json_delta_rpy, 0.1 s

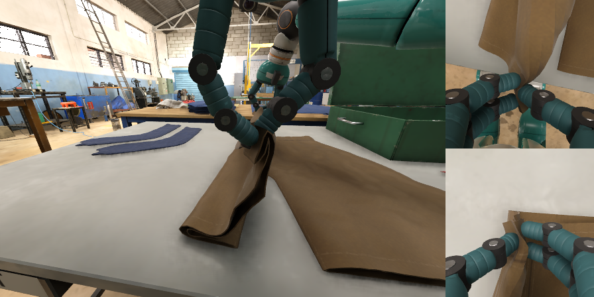R 733 -125 114, 43 16 -89, 0 -98 -18, 1, tips 0 -8 142, 12 9 144, -12 10 144. L 314 -27 143, 0 3 -100, 1 -100 -3, 0, tips 0 7 142, 12 -7 144, -12 -7 144. Base. Head 0 20. Camera 186 0 170, 94 0 -34, 0 -100 0

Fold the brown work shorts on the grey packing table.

{"right": {"grip": 0.00}, "base": {"forward": -1.2, "left": -9.9, "turn_left": 0.5}}
